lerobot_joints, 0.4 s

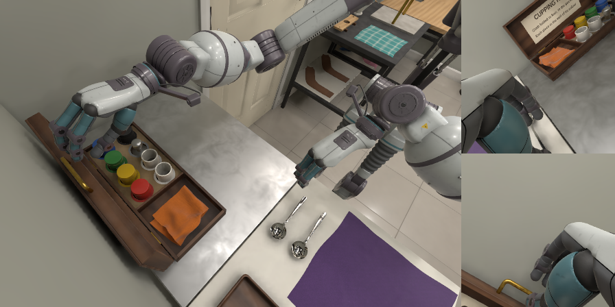R joints 42 32 -8 88 25 -33 10, 911 -420 278, 71 0 -70, 70 0 71, 21, tips 22 37 153, 30 78 155, 6 78 154. L joints 60 27 -74 126 18 -93 68, 519 -81 127, 7 -1 -100, -97 24 -8, 50, tips 21 -23 153, 30 -93 155, 6 -94 154. Torso joints 554. Base. Camera 931 -65 674, -45 -32 -83, -68 73 8
{"right_j1.pos": 41.9, "right_j2.pos": 32.2, "right_j3.pos": -7.5, "right_j4.pos": 87.7, "right_j5.pos": 24.9, "right_j6.pos": -33.4, "right_j7.pos": 9.6, "right_grip.pos": 17, "right_thumb_x.pos": 22.0, "right_thumb_y.pos": 36.9, "right_thumb_z.pos": 153.4, "right_index_x.pos": 30.0, "right_index_y.pos": 77.8, "right_index_z.pos": 154.7, "right_middle_x.pos": 5.8, "right_middle_y.pos": 78.1, "right_middle_z.pos": 154.3, "left_j1.pos": 59.6, "left_j2.pos": 27.1, "left_j3.pos": -74.1, "left_j4.pos": 126.0, "left_j5.pos": 17.6, "left_j6.pos": -92.8, "left_j7.pos": 68.2, "left_grip.pos": 42, "left_thumb_x.pos": 21.2, "left_thumb_y.pos": -22.8, "left_thumb_z.pos": 153.2, "left_index_x.pos": 30.1, "left_index_y.pos": -93.0, "left_index_z.pos": 154.6, "left_middle_x.pos": 5.9, "left_middle_y.pos": -93.6, "left_middle_z.pos": 154.5, "t1.pos": 553.6, "forward.pos": 0.0, "left.pos": 0.0, "turn_left.pos": 0.0}

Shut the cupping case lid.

{"right_j1.pos": 43.6, "right_j2.pos": 31.3, "right_j3.pos": -8.7, "right_j4.pos": 84.1, "right_j5.pos": 24.9, "right_j6.pos": -31.4, "right_j7.pos": 8.6, "right_grip.pos": 17, "right_thumb_x.pos": 21.8, "right_thumb_y.pos": 37.3, "right_thumb_z.pos": 153.3, "right_index_x.pos": 30.0, "right_index_y.pos": 77.8, "right_index_z.pos": 154.7, "right_middle_x.pos": 5.8, "right_middle_y.pos": 78.8, "right_middle_z.pos": 154.4, "left_j1.pos": 59.5, "left_j2.pos": 27.1, "left_j3.pos": -74.1, "left_j4.pos": 126.0, "left_j5.pos": 17.6, "left_j6.pos": -92.8, "left_j7.pos": 68.2, "left_grip.pos": 42, "left_thumb_x.pos": 21.4, "left_thumb_y.pos": -22.3, "left_thumb_z.pos": 153.2, "left_index_x.pos": 30.0, "left_index_y.pos": -92.7, "left_index_z.pos": 154.5, "left_middle_x.pos": 6.0, "left_middle_y.pos": -93.7, "left_middle_z.pos": 154.4, "t1.pos": 553.6, "forward.pos": 0.0, "left.pos": 0.0, "turn_left.pos": 0.0}
